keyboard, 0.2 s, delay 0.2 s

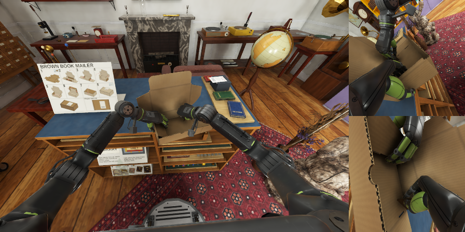R 58 514 466, 9 89 45, -85 -17 50, 0, tips 8 38 123, 17 49 125, 6 45 62, -10 43 56, -22 42 51. L -89 520 388, 8 99 10, -96 10 -28, 53, tips 17 -20 126, 21 -90 126, 4 -87 125, -12 -87 122, -27 -88 109. Base. Head -4 47. Camera 1392, 0 73 68, 100 0 0

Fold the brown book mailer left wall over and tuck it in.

L> a5 r2 s1 k2 l1 x53 thumb 3 -15 -10 index -1 10 -1 middle 0 5 0 ring 0 1 0
